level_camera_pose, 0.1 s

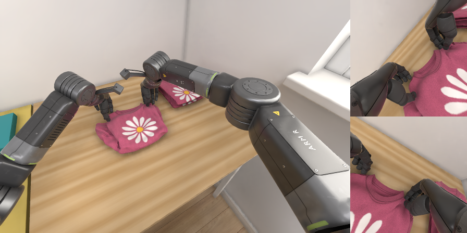R -108 460 504, -2 98 -22, -38 20 90, 0, tips 16 43 123, 21 57 125, 4 54 125, -13 50 122, -28 52 109. L -253 453 428, 3 100 -4, 19 -5 -98, 36, tips 15 -21 124, 21 -73 125, 4 -73 125, -12 -73 121, -28 -75 110. Base. Camera 479, 2 73 68, 100 -3 0
R473615376498598478462520590000t500500500i500500500m500500500r500500500l500500500 L437613357503600496519495402036t500500500i500500500m500500500r500500500l500500500 B500500500

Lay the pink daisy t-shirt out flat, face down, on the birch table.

R473614376497597476462521590000t502519491i499485494m500495497 L437615357501600494520494402036
